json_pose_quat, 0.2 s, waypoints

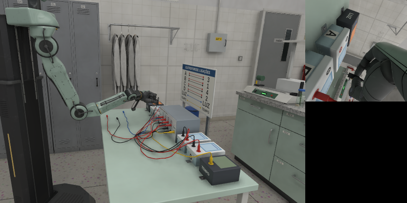R 637 450 136, 90 29 -33, -29 96 5, 0, tips 23 45 129, 24 69 131, 8 54 76, -13 52 68. Base. Camera 874 -1022 528, -18 95 -25, 98 20 3
{"arm": {"position": [0.637, 0.450, 0.136], "rotation": [0.571, -0.103, 0.808, 0.107], "gripper": 0.000, "thumb": [0.023, 0.045, 0.129], "index": [0.024, 0.069, 0.131], "middle": [0.008, 0.054, 0.076], "ring": [-0.013, 0.052, 0.068]}, "base": [0.000, 0.000, 0.000]}

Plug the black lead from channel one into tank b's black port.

{"arm": {"position": [0.644, 0.449, 0.125], "rotation": [0.581, -0.108, 0.800, 0.101], "gripper": 0.001, "thumb": [0.024, 0.057, 0.122], "index": [0.026, 0.056, 0.123], "ring": [-0.013, 0.051, 0.068]}}
